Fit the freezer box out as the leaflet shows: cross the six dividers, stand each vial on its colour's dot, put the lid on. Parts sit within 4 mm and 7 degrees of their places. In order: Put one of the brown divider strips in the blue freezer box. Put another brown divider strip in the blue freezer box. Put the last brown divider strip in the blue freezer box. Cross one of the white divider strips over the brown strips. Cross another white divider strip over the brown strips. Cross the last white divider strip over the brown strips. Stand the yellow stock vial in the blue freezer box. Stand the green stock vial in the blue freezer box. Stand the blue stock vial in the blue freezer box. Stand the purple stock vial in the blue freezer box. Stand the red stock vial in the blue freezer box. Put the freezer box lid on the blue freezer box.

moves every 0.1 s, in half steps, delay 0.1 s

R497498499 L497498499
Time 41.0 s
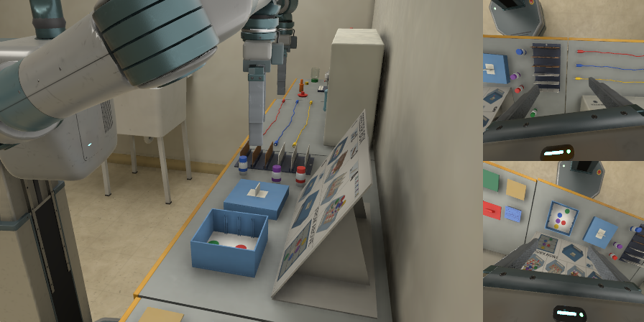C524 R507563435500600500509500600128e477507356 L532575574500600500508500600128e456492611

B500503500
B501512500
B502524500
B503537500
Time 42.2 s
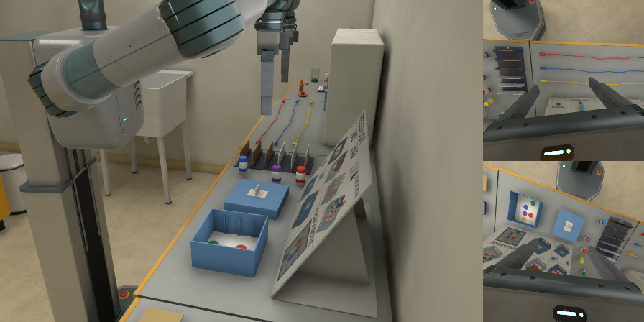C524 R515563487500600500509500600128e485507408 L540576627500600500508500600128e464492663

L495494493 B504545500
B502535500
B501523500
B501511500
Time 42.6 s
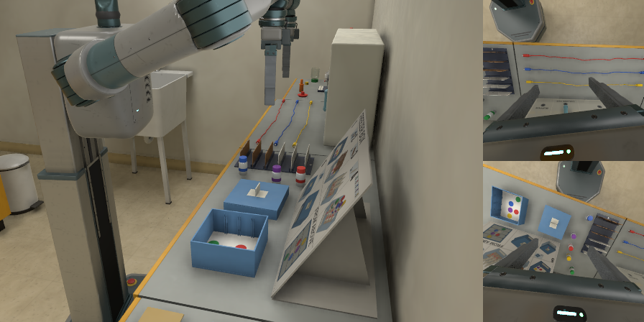C524 R518563502500600500509500600128e487507423 L543576642500600499508501600128e467491678

hold
hold
hold
hold
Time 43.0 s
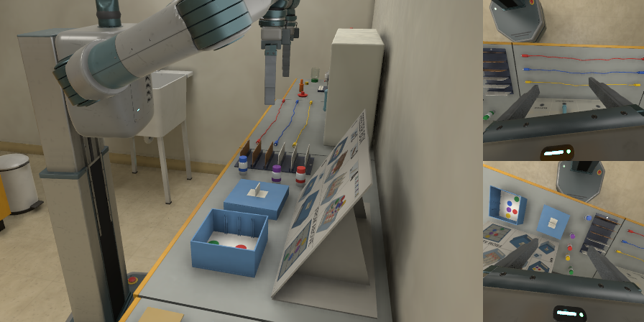C524 R518563501500600500509500600128e487507423 L543575641500600500509500600128e467491678

hold
hold
hold
hold
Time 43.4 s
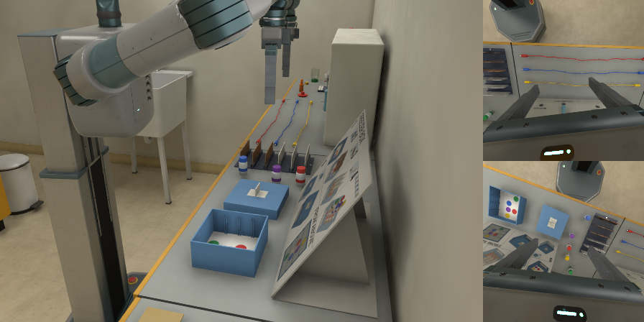C524 R518563503500600500509500600128e488507424 L543575643500600500508500600128e467492679

R498508507500502500460
R499520522500508500460
R501538544500524500460
R504552560500544500460
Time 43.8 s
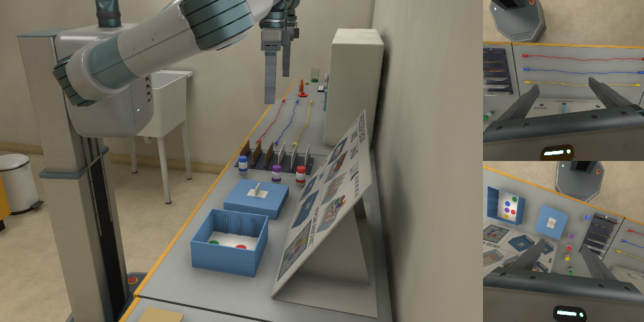C524 R518566505500600500513500599086e490508426 L543575642500600500508500600128e467492679

R506560570500560500460
R504562573502570499462e537504561 L497498499
R504562573502576499500
R504562571501578497500
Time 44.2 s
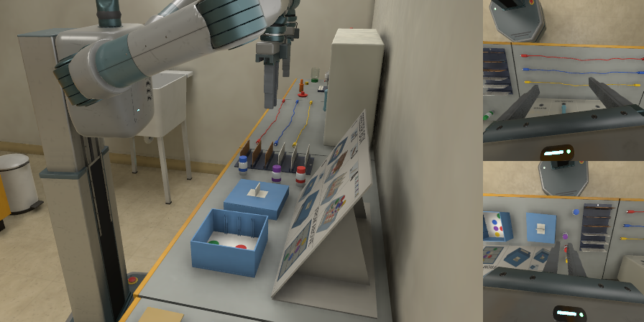C524 R519576517499600500546501589019e495508435 L543575642500600500508500600128e467492679

R504562571501578497500
R504564573501578497500
R504564573502578499500
R504564573502578499500e533512575
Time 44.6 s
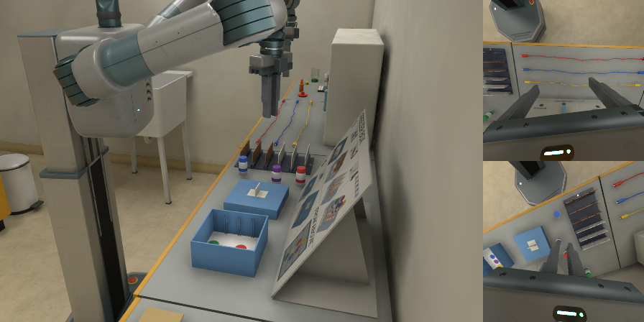C524 R520586529500600500579500561019e501510446 L543575642500600500508500600128e467492679

R504562573502576499500
R504562573502576499500
R504564573502576499500
R506566570500578500500
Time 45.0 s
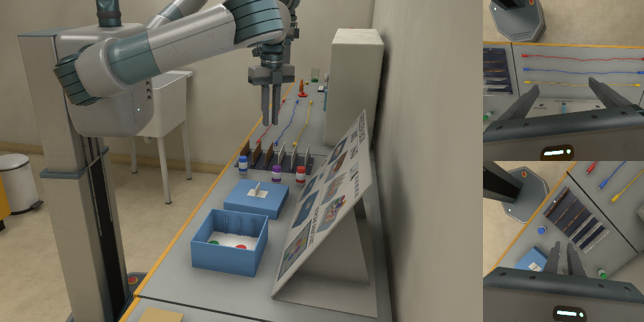C524 R521596541500600500597500523019e505512459 L543575642500600500508500600128e467491679

R505568568500578500500
R504570564501574497500
R502570554501558497500e517530566
R500564542501538497500
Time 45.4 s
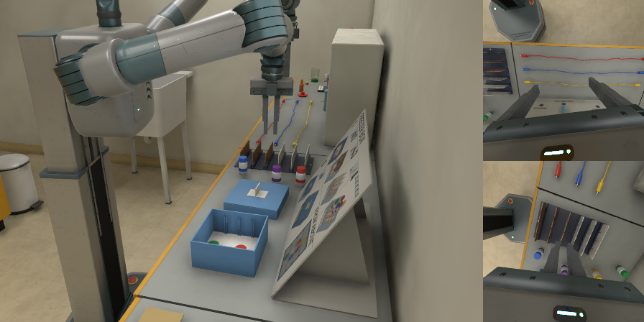C524 R522608551500600500598500483019e509516471 L543575642500600500508500600128e467491679

R500548525502520499500
R500532513
hold
hold
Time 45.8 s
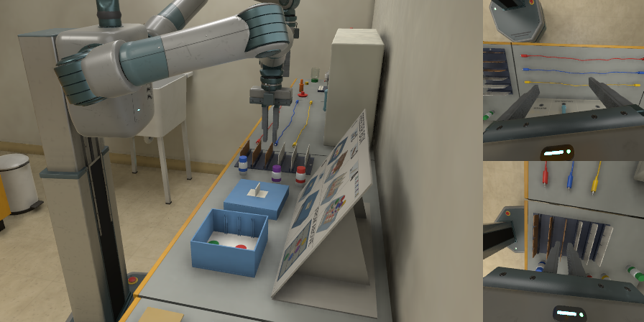C524 R522614555500600500597500474019e510520475 L543575642500600500508500600128e467492678

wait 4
R497498497
R494496496
hold
hold
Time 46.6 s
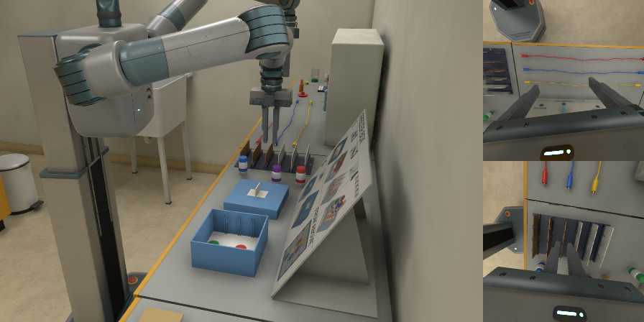C524 R522615555500600500597500474019e510519475 L543575642500600500508500600128e467492679

hold
hold
R496512501
R494526502498500501500
R494542502
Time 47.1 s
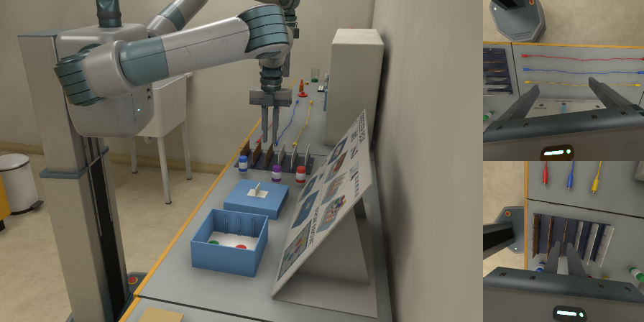C524 R522615555500600500597500474019e510520475 L543575642500600500508500600128e467492679

R496550501
R498544501
R497532499
hold
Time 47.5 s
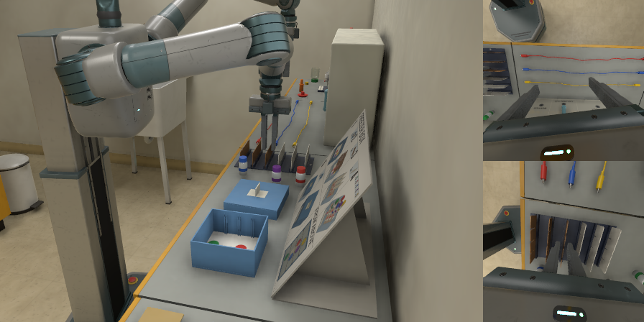C524 R522623555500600499597500474019e511525477 L543575642500600500508500600128e467492679

R497506497499500498482
hold
hold
R497498499
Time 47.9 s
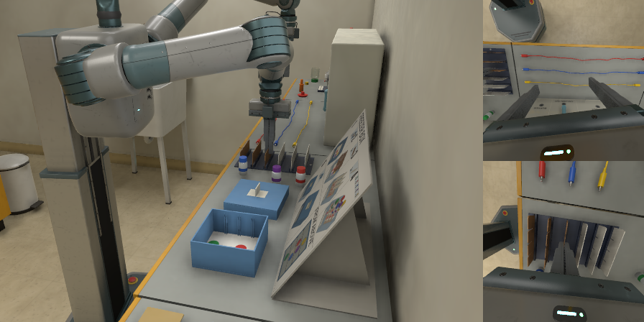C524 R522624555500600499597499474001e511525477 L543575642500600500508500600128e467492678

R497496499
R497484499
R497466499
R497434499
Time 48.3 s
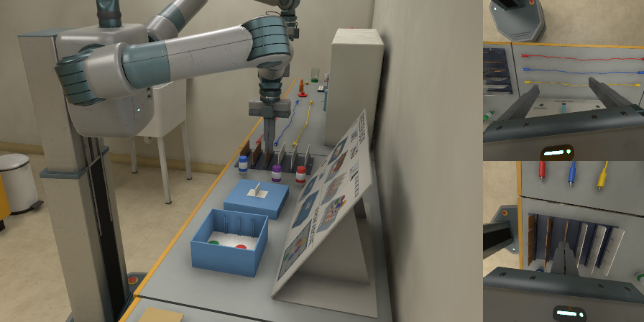C524 R522621555500600499597500474001e511524477 L543575642500600500508500600128e467492679

R496408495
R492396484e483440476
R485402465e479440459
R475424428e476448426
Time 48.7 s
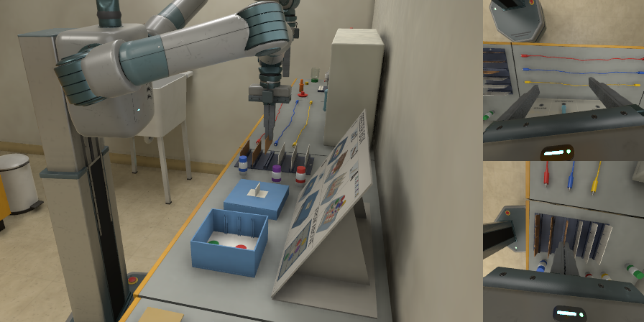C524 R521608553501600499597499474001e509515473 L543575642500600500508500600128e467492679

R464446392e468456392
R455468361
R449484344
R446494337
